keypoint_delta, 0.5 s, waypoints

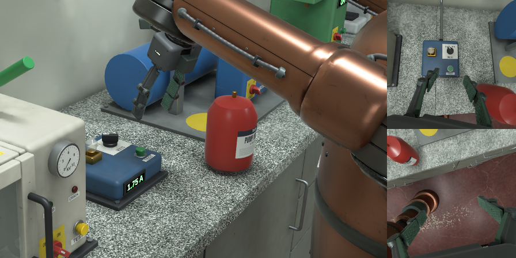R 482 368 1453, 0 100 0, 50 0 87, 138. L -53 529 1288, -27 93 26, 70 0 71, 73. Camera 727, 3 41 91, 100 -6 0

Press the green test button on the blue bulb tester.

done
